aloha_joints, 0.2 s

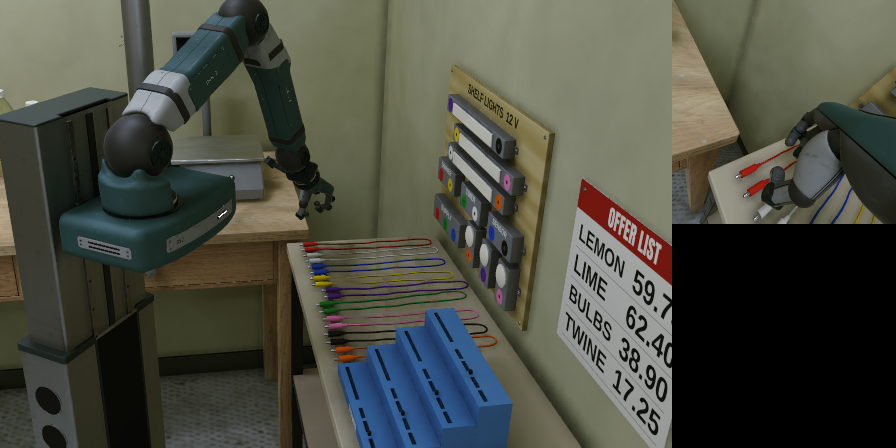R joints -82 52 107 -17 20, 117 576 93, -19 8 -98, 40 91 -1, 20, tips 17 22 107, 17 71 107, 6 43 74. Torso joints 810. Base. Camera 879 -1002 854, -37 83 -41, 91 41 2
[-1.428, 0.913, 1.860, -0.300, 0.345, 0.21, 0.017, 0.022, 0.107, 0.017, 0.071, 0.107, 0.006, 0.043, 0.074, 0.810, 0.000, 0.000, 0.000]

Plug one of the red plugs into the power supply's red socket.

[-1.458, 1.021, 1.753, -0.294, 0.236, 0.21, 0.016, 0.021, 0.106, 0.016, 0.071, 0.107, 0.006, 0.043, 0.074, 0.810, 0.000, 0.000, -0.001]
